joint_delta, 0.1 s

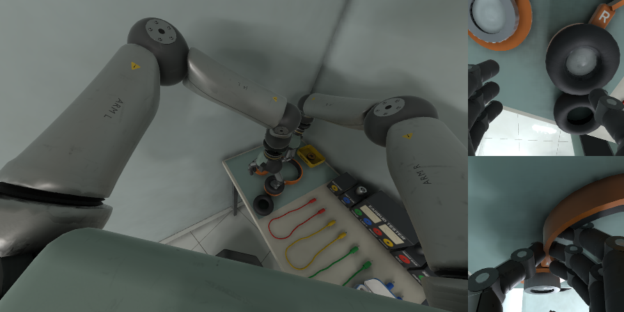R joints 95 6 -140 48 -47 62 -83, 614 -104 26, -34 30 -89, -66 -75 0, 0, tips 0 -8 144, 23 14 143, 0 8 146, -23 9 145. L joints 109 -1 -119 96 -59 16 -118, 466 -48 76, 0 0 -100, -57 -82 0, 90, tips 0 53 145, 23 -53 147, 0 -54 147, -23 -53 147. Torso joints 708. Base. Camera 129 14 625, 60 12 -79, 19 -98 0

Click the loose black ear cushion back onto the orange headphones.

R498502502503501492500500t500528483i500485493m500476486r500483492 L494498531573481465608507t500504500i500497500m500498500r500497500 B500500500
